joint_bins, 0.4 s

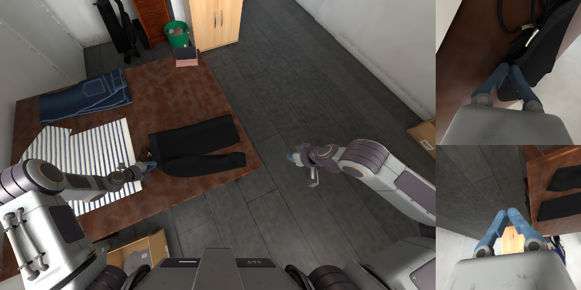R joints 112 70 70 120 70 3 -60, 383 -291 775, 32 12 -94, -33 94 0, 0. L joints 110 35 -18 105 -47 9 -167, 380 311 638, 54 -39 -74, 61 -43 67, 0. Torso joints 307. Base. Head 0 69. Camera 216 0 1324, 36 0 -93, 0 -100 0

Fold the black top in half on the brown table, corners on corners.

128 128 128 128 128 128 128 0 126 127 127 121 126 124 133 0 128 128 128 128 128 128
